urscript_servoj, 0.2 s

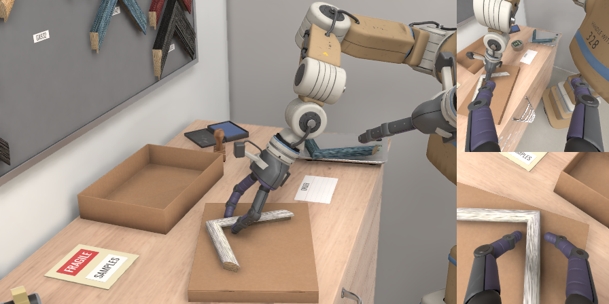R joints 109 5 -114 79 -66 -15 -98, 580 -131 39, 59 -8 -80, -14 -99 0, 37, tips 0 -26 145, 0 27 145. L joints 93 37 -47 96 -84 37 154, 367 93 252, -14 -81 -56, -98 21 -5, 126, tips 0 75 146, 0 -74 147. Torso joints 455. Camera 947 812 605, -33 -86 -39, -93 37 -3
servoj([1.9098, 0.0808, -1.9922, 1.3719, -1.1488, -0.2650, -1.7070]) # right
rq_move(180) # right
set_thumb([0.000, -0.026, 0.145]) # right
set_index([0.000, 0.027, 0.145]) # right
servoj([1.6307, 0.6437, -0.8186, 1.6719, -1.4639, 0.6535, 2.6841]) # left
rq_move(0) # left
set_thumb([0.000, 0.075, 0.146]) # left
set_index([0.000, -0.074, 0.147]) # left
set_torso([0.455])

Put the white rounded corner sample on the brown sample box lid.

servoj([1.9311, 0.0844, -1.9801, 1.3783, -1.1659, -0.2497, -1.7057]) # right
rq_move(236) # right
set_thumb([0.000, -0.020, 0.143]) # right
set_index([0.000, 0.016, 0.142]) # right
servoj([1.6306, 0.6439, -0.8181, 1.6729, -1.4638, 0.6534, 2.6849]) # left
